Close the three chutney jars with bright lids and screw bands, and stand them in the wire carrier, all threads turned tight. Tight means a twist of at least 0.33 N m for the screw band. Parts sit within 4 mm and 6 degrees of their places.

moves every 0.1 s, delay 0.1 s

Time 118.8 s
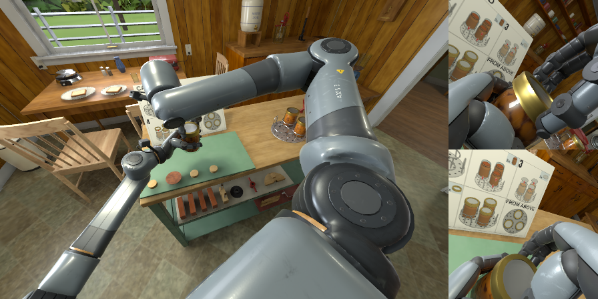C546 R471585353499600499528501596064t519505624i527586625m506585625r486543556e557531336 L478599354598512517518496402049t516487624i527416625m506426624r484419621e418607236 E463546

Rt502534495i499483498m499486497 Lt500501500i500498500m500497500r500497500
Lt501505500i501494500m500491500r499494500
Lt501513500i501488500m500484500r499489500
Lt501516500i501487500m500483500r499488500
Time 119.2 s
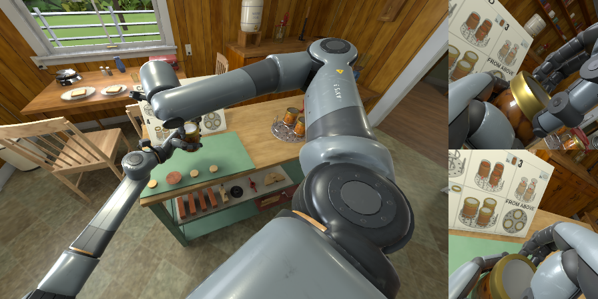C546 R471585353499600499528501596064t519505624i527586625m506585624r486543556e557531336 L478599354598512518518496402059t516491624i527411625m506419624r484414621e417607236 E463546

Lt500510500i501488499r499492500
Lt500503500i500497500
Lt500499500i500502500
Rt501534495i499483499 L498500499t500502500i500500501m500496500r500496500
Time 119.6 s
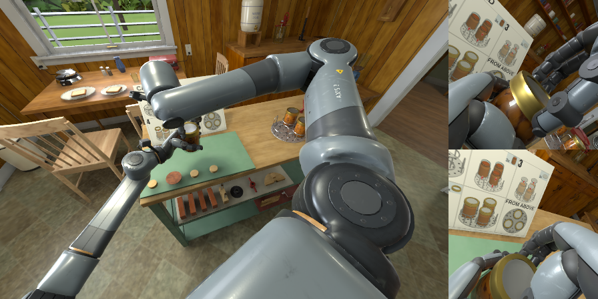C546 R471585353499600499528501596064t519505624i527586625m506585624r486543556e557531336 L478599354598512518519496402084t517503624i529399624m506405624r483404621e417607236 E463546

L491499498498500500500t500503500i500498500m500496500
R500498499500499500500 L482497496495500499500
R500498499501494500500 L468495493491500498500
R500498500501488500500 L457494491488500498500
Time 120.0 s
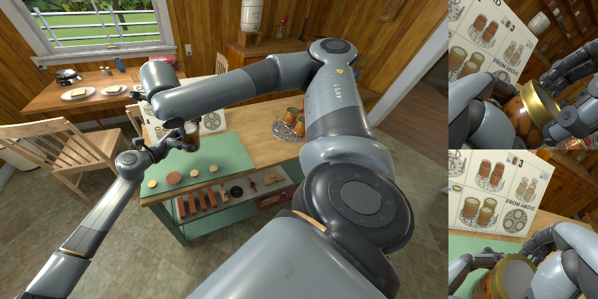C546 R471585353499600499526501596064t518506624i527587625m506585624r486543556e557531336 L472598353598512517518491402088t517506624i528401626m506401624r483401621e414605235 E463546

R500498500501479500500 L453493491488500498500i500497499
R502499500500472500500 L457495492489500498500i500498499
R510500504500469501500 L469501494491500498500i500496498
R520500510501471501500 L483505497494500499500
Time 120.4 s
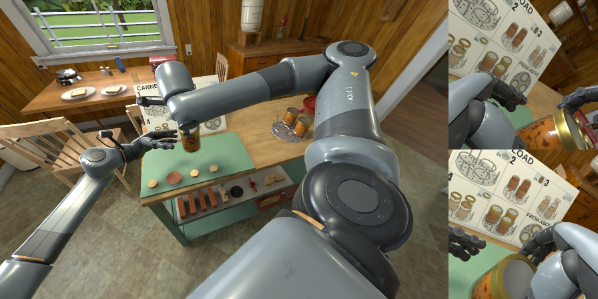C546 R472586354500600499492501600064t518506624i527587625m506585624r486543556e565532334 L453596349598512516518473405087t517506624i528403626m506401624r483401621e404598231 E463546

R534501517501478501500 L493505499
R544502523500485501500t501534495
R549503526500493501500 L500500499500500500500
R550503527
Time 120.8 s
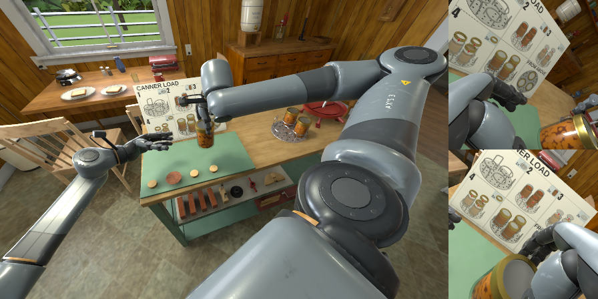C546 R484587361499600500464500593064t517506624i527587625m506585624r486543556e585532322 L450598349598512515518469407087t517506624i528403626m506401624r483401621e402597230 E463546

R550504527500500500500
R550504527
R551504527
R550504527e514500477
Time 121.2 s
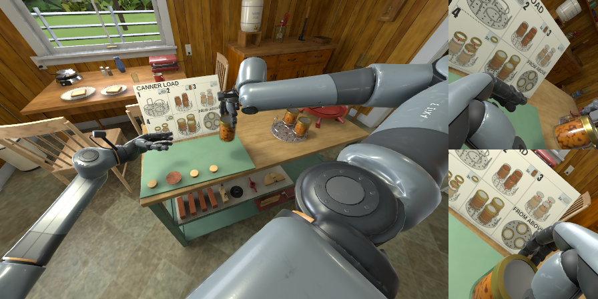C546 R509590375499600500462500593064t516506624i527587625m506585624r486543556e597530308 L450598349598512515518469407087t517506624i528403626m506401624r483401621e403597230 E463546

R550505527e511503482
R549504527e508500485
R550505527e505497488
R550506527e504500492
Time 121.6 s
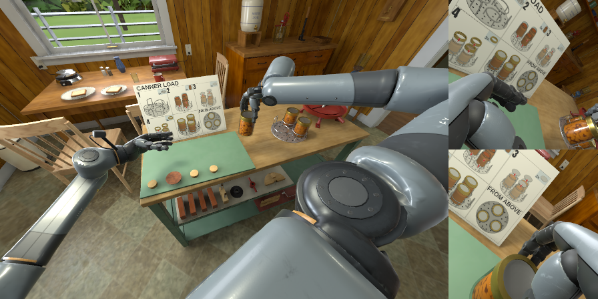C546 R531593387499600500462500593064t516506624i527587625m506585624r486543556e602530299 L450598349598512515518469407087t517506624i528402626m506401624r483401621e402597230 E463546

R549506527
R549506527
R550507527501501500500
R549507527
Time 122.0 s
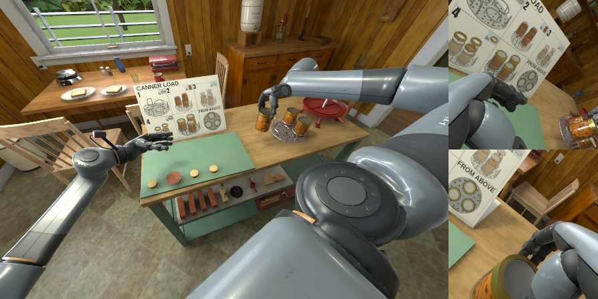C546 R553596400499600500462500593064t516506624i527587625m506585624r486543556e603530298 L450598349598512515518469407087t517506624i528402626m506401624r483401621e402597230 E463546

R549509526t504533495m499484497
R547510525
R541510523
R533510519501500500500
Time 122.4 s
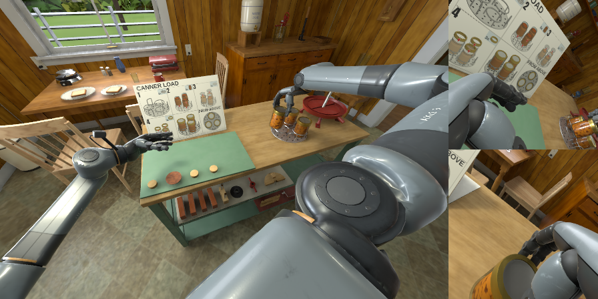C546 R574602411499600500463500593064t517506624i527587625m506585624r486543556e601531303 L450598349598512515518469407087t517506624i528402626m506401624r483401621e402597230 E463546

R522510512
R513508506 L500499499
hold
R501499499
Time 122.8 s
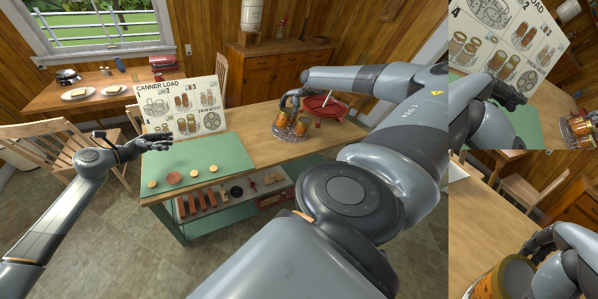C546 R583606416499600500463499593064t517506624i527587625m506585624r486543556e597532308 L450598349598512515518469407087t517506624i528402626m506401624r483401621e402597230 E463546

hold
hold
hold
hold
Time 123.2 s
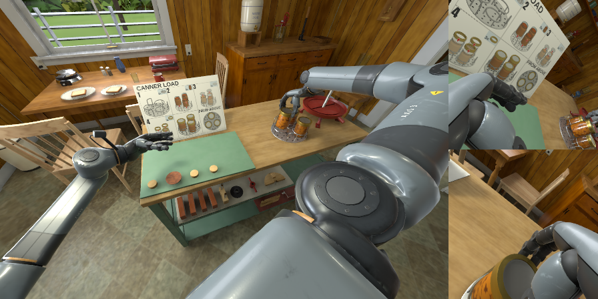C546 R583606416499600500463499593064t517506624i527587625m506585624r486543556e597532309 L450598349598512515518469407087t517506624i528402626m506401624r483401621e402597230 E463546

R499497499
hold
R500497499
hold
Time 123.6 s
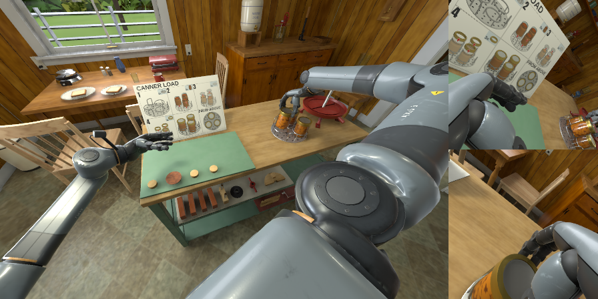C546 R583606416499600500463499593064t517506624i527587625m506585624r486543556e597532309 L450598349598512515518469407087t517506624i528402626m506401624r483401621e402597230 E463546

hold
hold
R501502501501500497500
R501507502501500495500
R500510502501500497500
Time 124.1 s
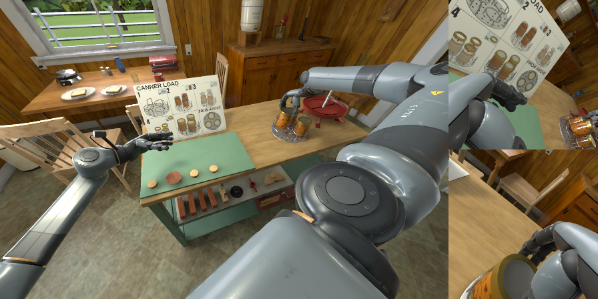C546 R583606416500600501463499593064t517506624i527587625m506585624r486543556e597532309 L450598349598512515518469407087t517506624i528402626m506401624r483401621e402597230 E463546

R500511500
R501511499t502532496i499483499m499485497
R500511499
R500510500
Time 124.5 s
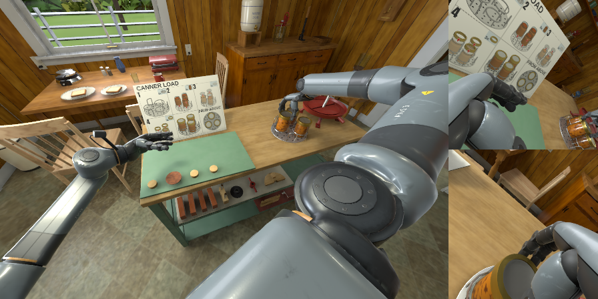C546 R584612417504600502463500593064t517506624i527587625m506585624r486543556e596533310 L450598349598512515518469407087t517506624i528402626m506401624r483401621e402597230 E463546

R500509499
R499506499t502533495i499482498
R499503499
R500501499
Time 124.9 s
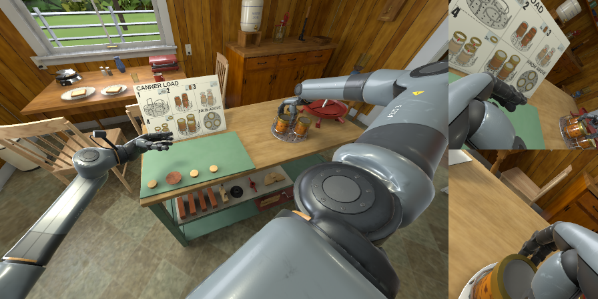C546 R584617417503600502463500593064t517506624i527587625m506585624r486543556e595534312 L450598349598512515518469407087t517506624i528402626m506401624r483401621e402597230 E463546

R500501499t502525498i500487500m500488498
R500500500t501509500i500496500m500496500
Rt500499500i500501500m500501500
Rt500499500i500501500m500501500
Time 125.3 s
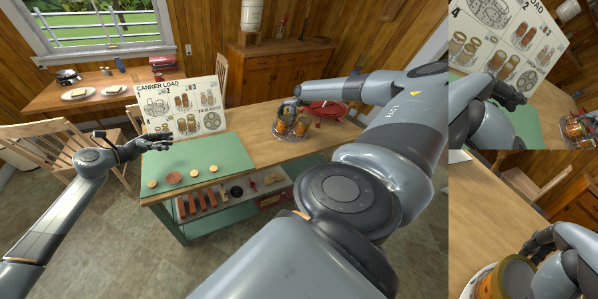C546 R584618417504600502463500593065t516505624i527587625m506586625r486543556e595534313 L450598349598512515518469407087t517506624i528402626m506401624r483401621e402597230 E463546

Rt500499500i500502500m500502500
Rt500499500i500502500m500502500
Rt500496500i500505500m500506500r500499502
Rt500496500m500506500r500499505
Rr500499505
Rt501500500r500499505
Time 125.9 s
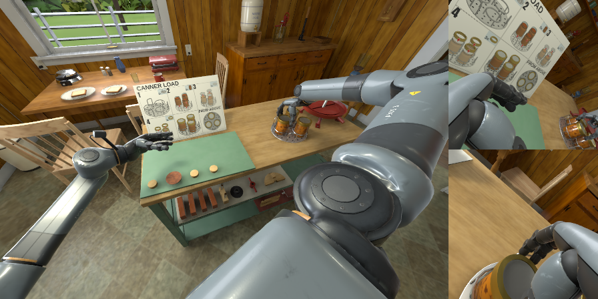C546 R584618417504600502463500593078t516499624i528593625m506593625r487542560e595534313 L450598349598512515518469407087t517506624i528402626m506401624r483401621e402597230 E463546

Rr500499505
Rr500499505
hold
hold
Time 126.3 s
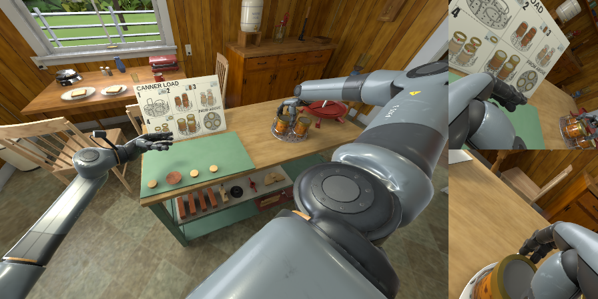C546 R584618417504600502463500593078t517499624i528593625m506594625r487541566e595534313 L450598349598512515518469407087t517506624i528402626m506401624r483401621e402597230 E463546

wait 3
R501500500
hold
R500500500
hold
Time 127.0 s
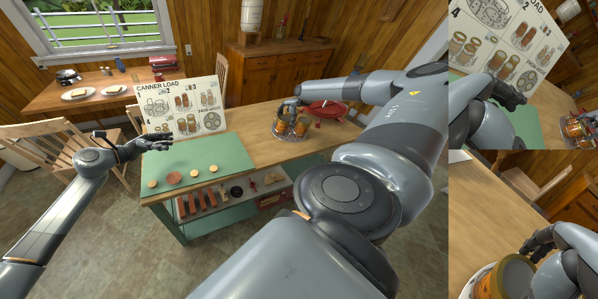C546 R584618417504600502463500593078t517500624i528593625m506594625r487541567e595534313 L450598349598512515518469407087t517506624i528402626m506401624r483401621e402597230 E463546

R500498500
R500488499
R502475497t500497500i500503500m500503500
R513465486t500495500i501506500m500505500
R525459475t500498500i500502500m500502500e520494466
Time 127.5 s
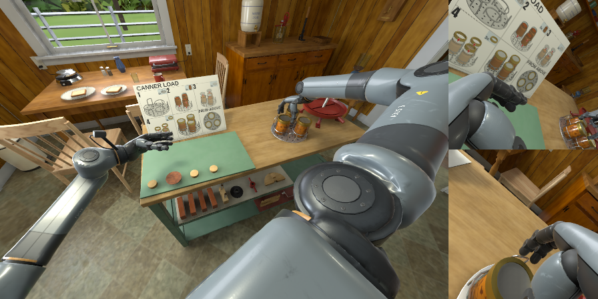C546 R584613417504600502463500593079t517499624i528594625m506595625r487541567e597533310 L450598349598512515518469407087t517506624i528402626m506401624r483401621e402597230 E463546

R531460470500499500500t500495500i500505500m500506500
R529467472t500491498i500505500m500510500
R522478479i501505499
R514488486i500504499
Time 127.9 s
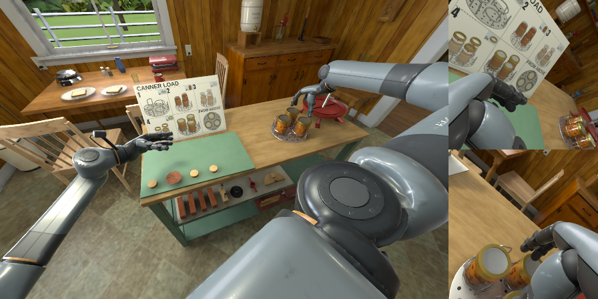C546 R595598408504600503462499593091t517493624i529601625m506600625r487541567e604531296 L450598349598512515518469407087t517506624i528402626m506401624r483401621e402597230 E463546

R506495493m500501500
R502498498
hold
hold
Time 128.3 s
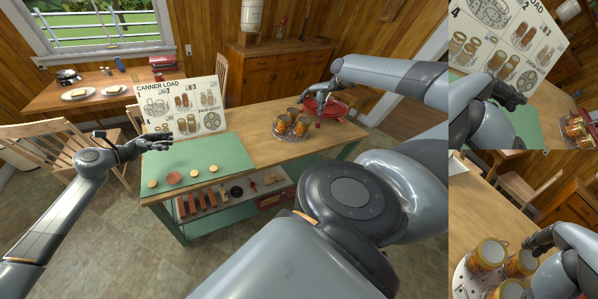C546 R600593402504600502462500593096t517487622i529606623m506607625r487541567e606531291 L450598349598512515518469407087t517506624i528402626m506401624r483401621e402597230 E463546

hold
hold
hold
hold
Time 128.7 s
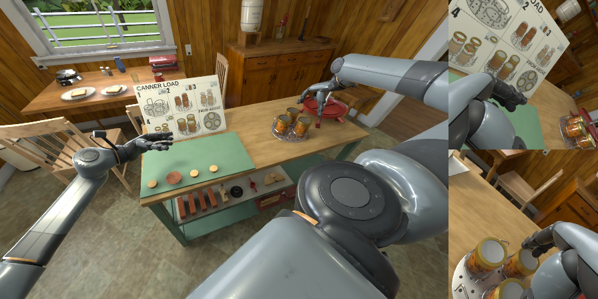C546 R600593402504600502462500593096t517487622i529606623m506607625r487541567e606531291 L450598349598512515518469407087t517506624i528402626m506401624r483401621e402597230 E463546

hold
hold
hold
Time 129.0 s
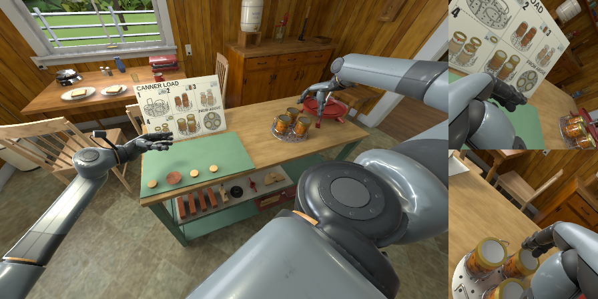C546 R600593402504600502462500593096t517487622i529606623m506607625r487541567e606531291 L450598349598512515518469407087t517506624i528402626m506401624r483401621e402597230 E463546

hold
hold
hold
hold
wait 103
done
